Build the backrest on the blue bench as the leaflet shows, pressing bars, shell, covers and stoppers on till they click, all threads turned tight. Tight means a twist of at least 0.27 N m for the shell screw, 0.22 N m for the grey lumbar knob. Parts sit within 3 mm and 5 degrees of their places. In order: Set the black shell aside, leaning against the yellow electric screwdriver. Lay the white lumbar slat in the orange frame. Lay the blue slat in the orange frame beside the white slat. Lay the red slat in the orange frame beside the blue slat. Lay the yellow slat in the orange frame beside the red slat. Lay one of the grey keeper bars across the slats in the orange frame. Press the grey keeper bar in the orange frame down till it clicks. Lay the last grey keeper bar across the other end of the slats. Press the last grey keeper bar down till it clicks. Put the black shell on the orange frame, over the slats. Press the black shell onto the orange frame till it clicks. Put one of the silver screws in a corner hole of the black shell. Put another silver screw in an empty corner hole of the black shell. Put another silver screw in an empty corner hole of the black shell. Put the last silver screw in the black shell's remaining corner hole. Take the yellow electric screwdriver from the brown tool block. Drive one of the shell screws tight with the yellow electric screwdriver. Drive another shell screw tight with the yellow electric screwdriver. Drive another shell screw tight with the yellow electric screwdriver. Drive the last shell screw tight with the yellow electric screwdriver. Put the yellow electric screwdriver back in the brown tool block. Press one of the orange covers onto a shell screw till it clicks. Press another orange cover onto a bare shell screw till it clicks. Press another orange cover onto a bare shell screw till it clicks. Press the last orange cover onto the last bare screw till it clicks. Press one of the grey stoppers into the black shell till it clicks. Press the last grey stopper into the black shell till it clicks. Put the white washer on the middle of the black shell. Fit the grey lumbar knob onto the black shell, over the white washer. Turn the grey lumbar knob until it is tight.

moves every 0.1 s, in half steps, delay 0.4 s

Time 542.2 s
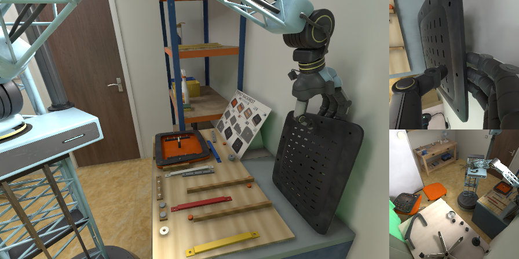C525 R594562390538592511591461513032t500474676i530529678m500529678r470530678e463457355

R506464506499500498500t500499500i500497500m500497500r500497500
R508452505r500497500
R503442505m500498500r500497500
R498440504
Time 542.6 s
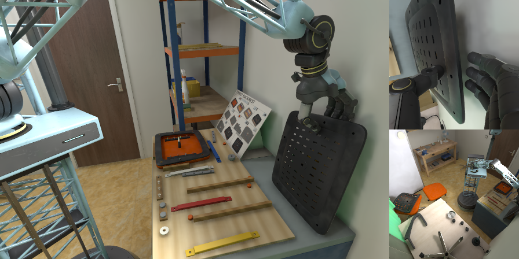C525 R598563391543589512589455512040t500469676i530532678m500533678r470534678e464459355

R497456502r500498500
hold
hold
hold
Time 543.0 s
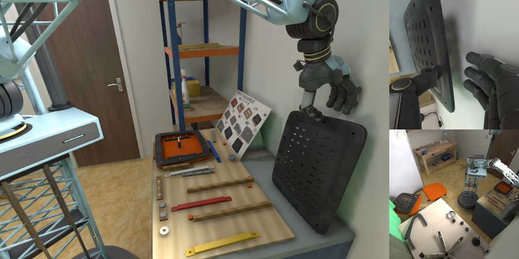C525 R599553392544589512589455512038t500469676i530530678m500530678r470531678e463456357

hold
hold
R477502504504504502500t500502500i500499500m500498500r500499500
R452506513505508504500t500505500i500495500m500495500r500495500
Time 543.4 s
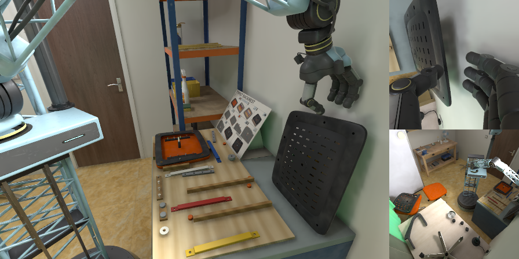C525 R599549393544589512589455512038t500469676i530530678m500530678r470529678e461454357

R425520519509514507500t500509500i500492500m500492500r500492500
R412540524511518510500t500511500i500489500m500489500r500490500
R408554525513520513500t500503499i500499500m500498500r500499500
R407556527514522515500t500514495i500493498m500493498r500493498
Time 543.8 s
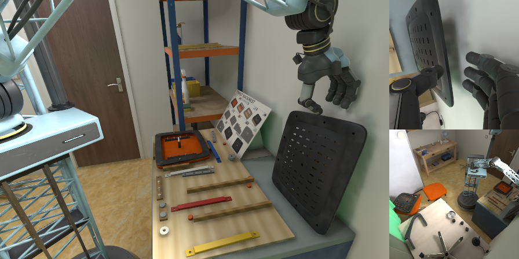C525 R598550393543589512589456511037t500469676i530529678m500529678r470529678e461453357

R406554526514524515500t500502500i500498500m500498500r500499500
R406554526513526518500t500503501i500496500m500496500r500496500e480478505
R408554525513526518500i500498501r500498501
R408554522514528520500t500508498i500496499m500496499r500496499
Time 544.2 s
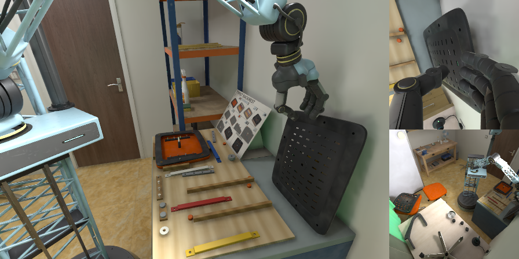C525 R579558398539591514592461495020t500478676i530521678m500521678r470522678e454444358

R408552525514530520500t500500501i500499500m500499500r500500501
R409552526514530520500t500499500r500499500
R409554526512530521500r500500501
R409554524512530521500
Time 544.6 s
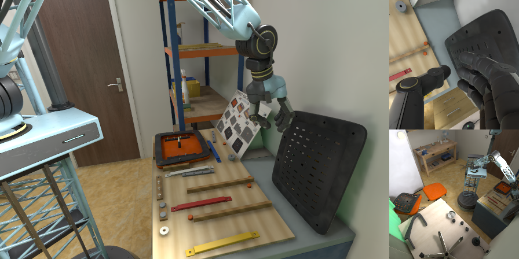C525 R560569404532593517593473475012t500481676i530518678m500517678r470518678e449439360

R409552524512530521500
R408552525511532522500
R408552525509532523500
R409554526508532521500
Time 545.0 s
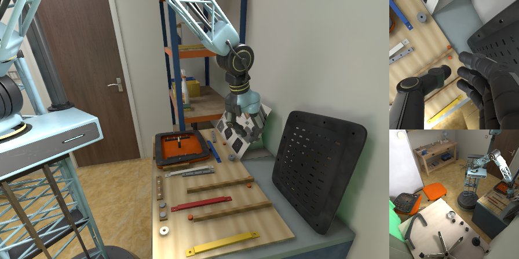C525 R541580410523595520587488453011t500482675i530517678m500516678r470517678e446436363

R409554524508530521500
R409554524508530521500
R409554524508530521500
R408554525508530521500
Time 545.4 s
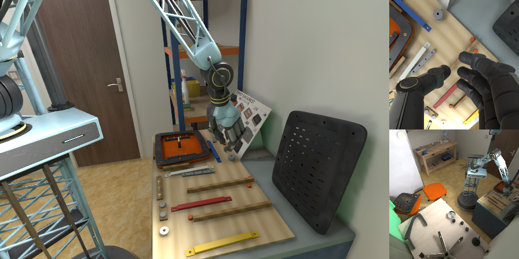C525 R523591415515596523575504434012t500481676i530517678m500516678r470517678e446435366

R406554526505528520500
R406554526504526519500
R407554527504526519500
R408554525504526519500
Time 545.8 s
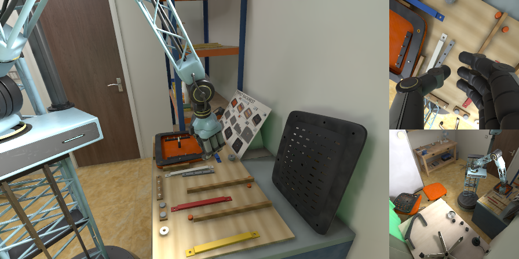C525 R507601420507596525560516421012t500481676i530517678m500516678r470517678e447437369

R409554524503522517500
R414550523502518515500
R426542521500514512500
R441532514501512509500
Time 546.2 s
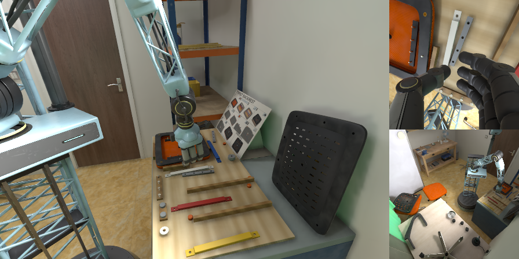C525 R485613427499596529538527411012t500481676i530517678m500516678r470517678e451441372

R466518509
hold
hold
R500500500
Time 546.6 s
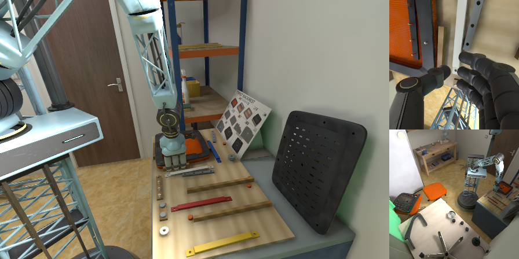C525 R470622431494595530525530408012t500481676i530517678m500516678r470517678e457447374

hold
R501510497
R500528496
R500542493498500501500
R501542495
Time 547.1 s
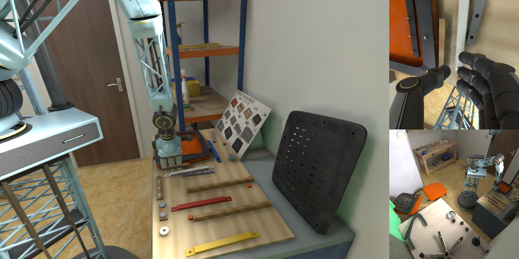C525 R466624432493595530522531407012t500481676i530517678m500516678r470517678e459449374

R501532497
R500524500
R510514501
R519506505
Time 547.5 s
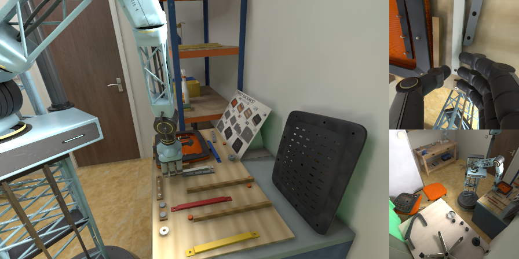C525 R466630431493595530521531407012t500481676i530517678m500516678r470517678e462454374

R526500508
R527500507
R529500506
R529500506
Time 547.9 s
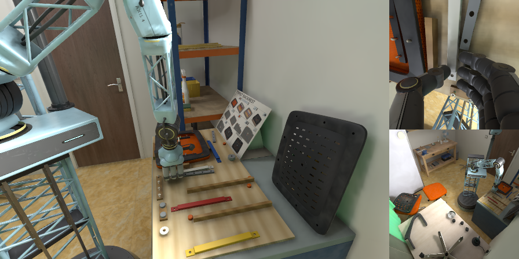C525 R467635431493595530522531407012t500481676i530517678m500516678r470517678e465459375

R527500507
R528500509
R522500506
R511498503
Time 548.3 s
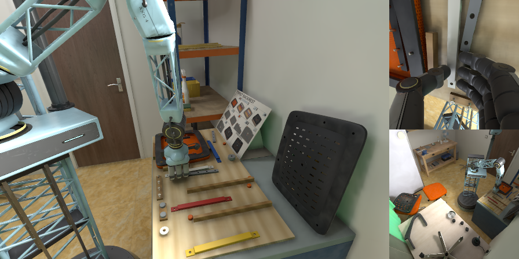C525 R473635433493595530521531407012t500481676i530517678m500516678r470517678e465459377

hold
hold
R500500500
hold
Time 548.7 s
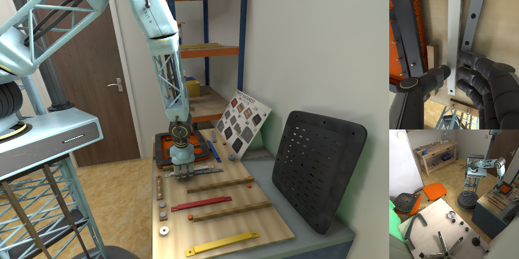C525 R478635434492595530521531407012t500481676i530517678m500516678r470517678e466460378

R498506501
R497510502
hold
hold
hold
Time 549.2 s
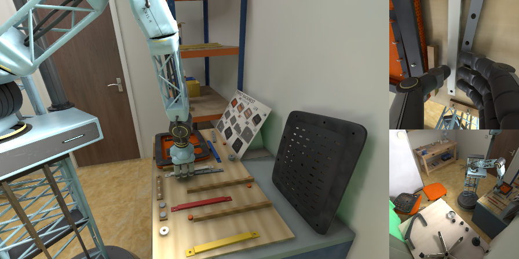C525 R478635434493595530521531407012t500481676i530517678m500516678r470517678e466460378

Rt500503500i500498500m500497500r500497500
Rt500504500i500496500m500496500r500495500
hold
Rt500504500i500496500m500496500r500495500
Rt500505500i500496500m500501500r500501500
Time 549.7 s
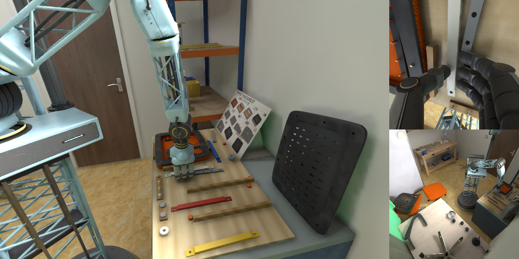C525 R478636434493595530522530407012t500481676i530516678m500516678r470516678e466461379

Ri500496500m500501500r500501500
Rt500505500i500501500
Rt500506500
Rt500504498i500497499m500498499r500497499
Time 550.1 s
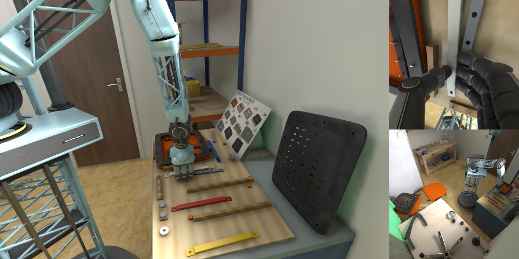C525 R478636434493595530522531407006t500484676i530513678m500513678r470513678e466461379

Rt500505497m500497499r500496499
hold
Rt500505498i500495499m500497500r500496499
R498502501500500500500t500506498
Rt500507498
Rt500508497m500497499
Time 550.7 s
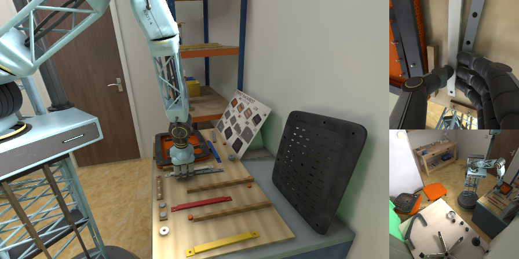C525 R478636434493595530521531407002t500487676i530512678m500513677r470512678e466461378

hold
Rt500509496i500494498m500496498r500495498
hold
Rt500511495
hold
R500498500
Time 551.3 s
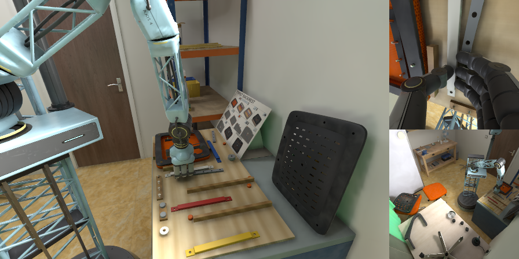C525 R478636434493595530521531407001t500487676i530512679m500512678r470512678e466461378

R500492500
R500486500
R498478501
R501464506500496500500
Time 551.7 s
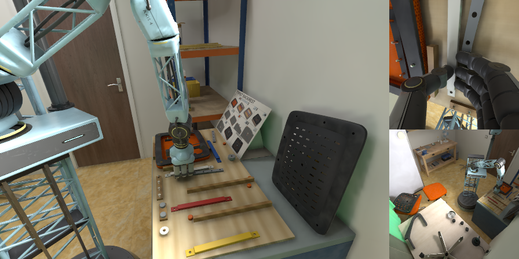C525 R478636434493595530521531407001t500487676i530511678m500511677r470511678e466461378

R502452515499490498500e473460516
R508456542496472498500e471466550
R514470566493454497500e476484584
R519486582491440496500e481502602
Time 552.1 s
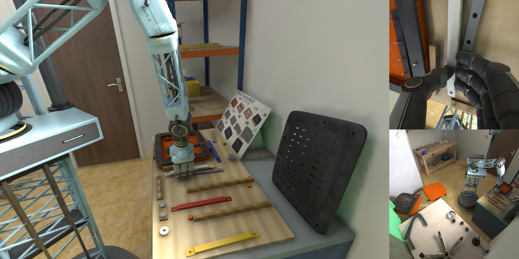C525 R478633434493595530521531407001t500487676i530511678m500511677r470511678e465459378

R518492585492432498500
R516496581495428499500
R519494582496426500500
R517496583498426504500
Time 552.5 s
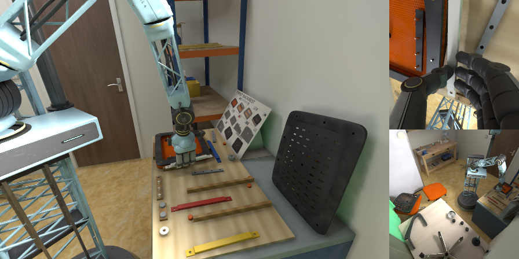C525 R479625442489596526538529412001t500487676i530511678m500511677r470511678e460453387

R517496583499426505500
R517498579501428509500
R516496581503432510500
R517496583504436511500
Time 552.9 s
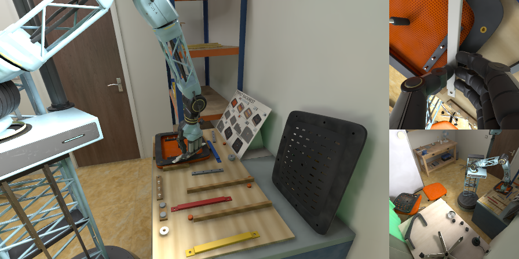C525 R483624458480597514576525440000t500487676i530511678m500511677r470511678e459457404

R518500580504444511500
R514512566503458510500
R510524548503472505500
R503520524502486503500i500494497r500496499
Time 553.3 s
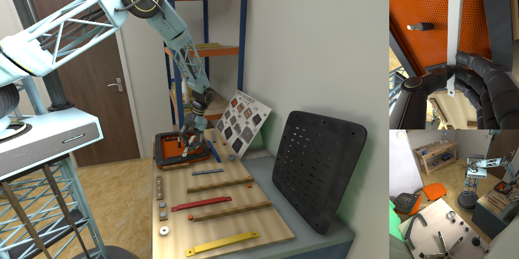C525 R487623474470595502594530484000t500487676i530511678m500511677r470511678e463469414

hold
R500500500502500499500
hold
R500498500
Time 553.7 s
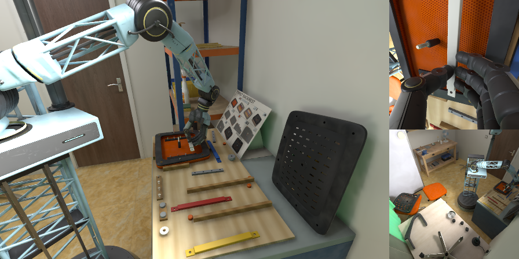C525 R490626488464593493592536515000t500487676i530511678m500511677r470511678e466483423

hold
hold
R499498498
hold
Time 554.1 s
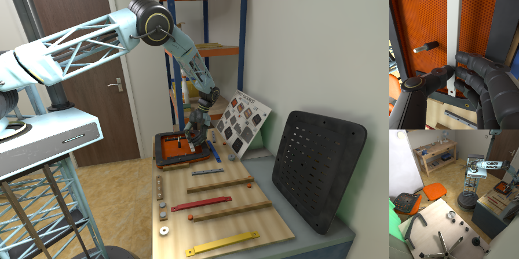C525 R490627489464593493591537518000t500487676i530511678m500511677r470511678e466485423

hold
R499502498500500496500
R498508497499502494500
R498508497
R499508498
R500506500
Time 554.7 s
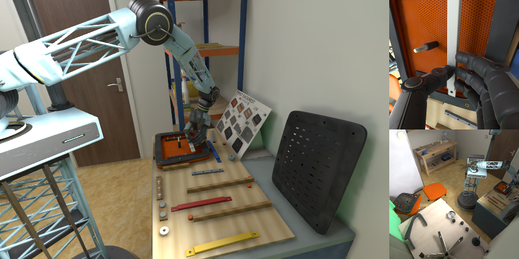C525 R490626489464593493591536518000t500487676i530511678m500511677r470511678e466484423

R497508499
R497508499
R499508498
hold
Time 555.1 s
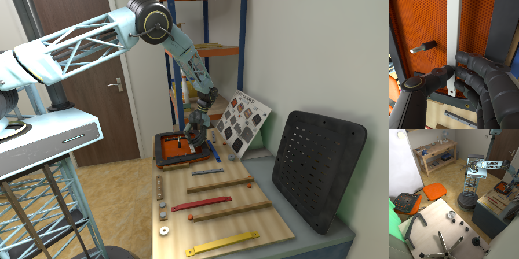C525 R490628488467594493593534517000t500487676i530511678m500511677r470511678e465484424

hold
hold
R500502500
R500506500
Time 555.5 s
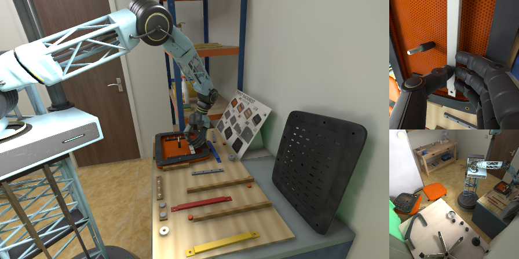C525 R490630489467594493593534517000t500487676i530510677m500511677r470511678e465485424

R500508500
R499508498t500508496i500497499m500498499r500497499
Rt500503499i500499500m500499500r500499500
Rt500499500i500501500m500501500r500501500
R499500498
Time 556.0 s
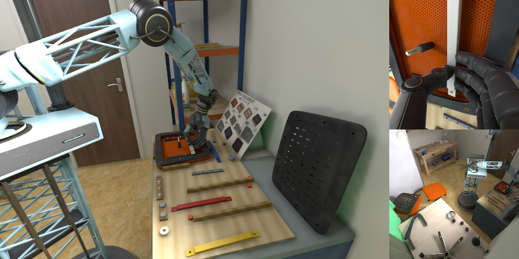C525 R490631489467594493593534517000t500487676i530510677m500511677r470511678e466486425

Rt500499500i500501500m500501500r500501500
Rt500498500i500502500m500502500r500502500
Rt500496500i500504500m500504500r500504500
Rt500495500i500504500m500504500r500504500
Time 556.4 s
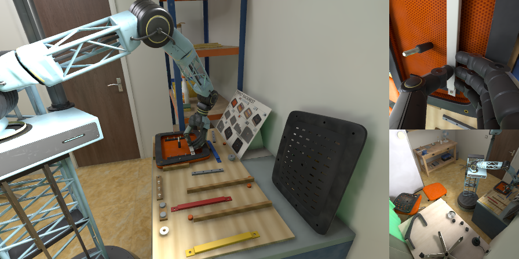C525 R490632489467594493593534517001t500487676i530511678m500511677r470512678e466486425

Ri500504500
Rm500502501r500502500
hold
hold
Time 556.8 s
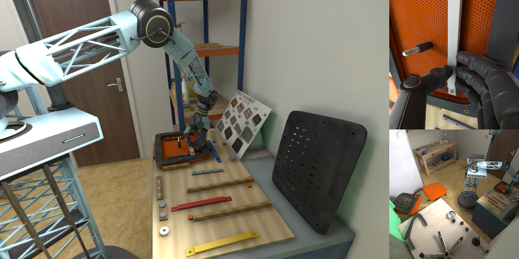C525 R490632488467594493593534517005t500485676i530513678m500513677r470514678e466486425

R497498499r500502500
hold
R496496500
R497496499
hold
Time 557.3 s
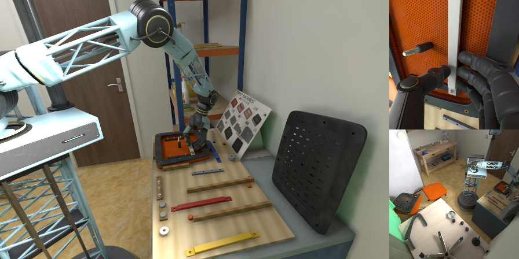C525 R490632488467594493593534517012t500481676i530516678m500517678r470516678e466486425

Rr500499500
hold
hold
R514476496
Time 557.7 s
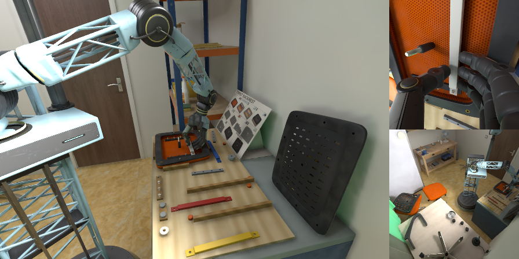C525 R489631488467594493593534517012t500481676i530517678m500517678r470518678e466485425

R533458492501500497500
R567462483
R591484474501498497500
R611500471
R607502473501498497500
R591502476502500496500
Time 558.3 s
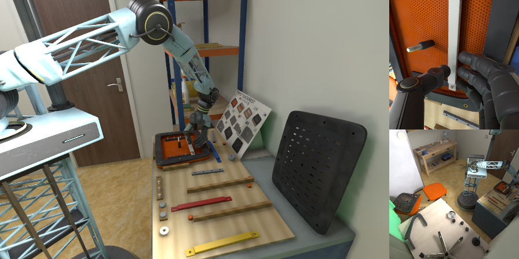C525 R491629488467594493593534517012t500481676i530517678m500517678r470517678e465483423

R572500480
R544500488
hold
hold
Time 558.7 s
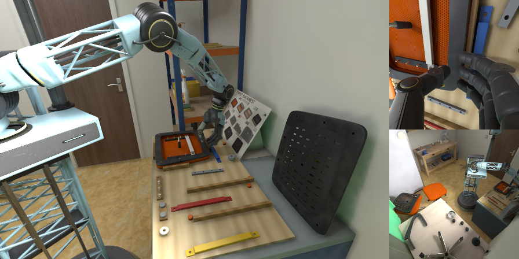C525 R512625482469595493593532518012t500481676i530517678m500517678r470517678e469491420

hold
R500500500
hold
hold
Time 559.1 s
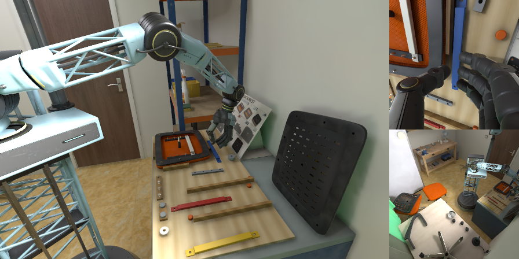C525 R523626479469595494593531518012t500481676i530517678m500517678r470517678e472496419

R498500501
hold
hold
R500500500
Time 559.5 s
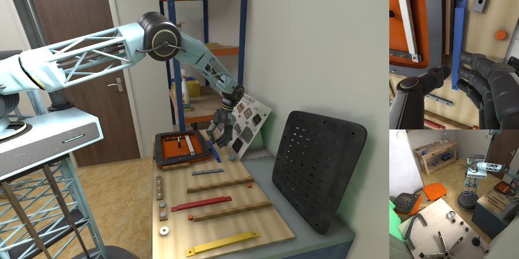C525 R522626480470595494593531518012t500481676i530517678m500517678r470517678e472496419

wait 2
R499514498
R500530496
R499542494
R500540496
R496530498
